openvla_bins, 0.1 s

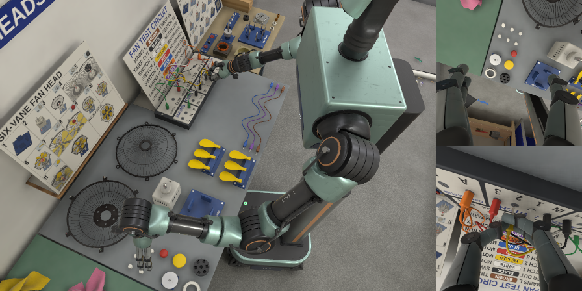R -46 -354 1596, -71 5 70, -20 94 -27, 0, tips 0 -7 143, 12 -4 141, -12 13 147. L -207 287 972, -4 51 86, 5 -86 51, 126, tips 0 75 145, 12 -74 147, -12 -74 147. Base. Camera 2070, 5 -51 -86

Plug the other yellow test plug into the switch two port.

128 128 128 128 128 128 1 128 127 129 128 128 128 128 127 127 128 128 128 128 128 128 255 128 128 128 128 128 128 128 128 128 128 128 128
